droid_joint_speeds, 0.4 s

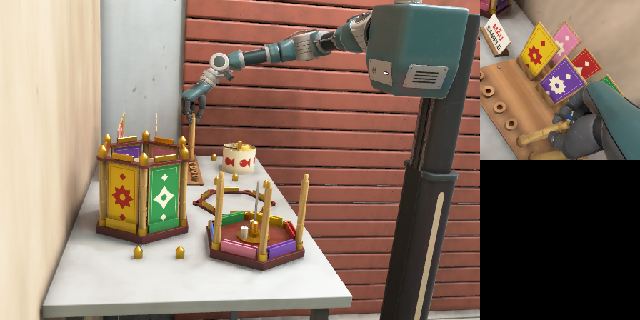R joints 50 74 -64 71 107 -43 -40, 552 -479 161, 0 0 -100, 92 40 0, 2, tips 15 33 124, 18 57 125, 6 44 70, -10 40 62, -21 39 57. Torso joints 777. Base. Camera 666 1198 514, -17 -95 -28, -99 15 7

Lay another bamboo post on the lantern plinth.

[0.11, 0.12, 0.04, 0.22, -0.13, -0.13, 0.21, 1.00, -0.001, -0.025, 0.010, -0.005, 0.020, 0.012, 0.000, 0.000, -0.007, 0.000, 0.002, -0.007, -0.001, 0.000, -0.007, 0.000, 0.000, 0.000, 0.000]
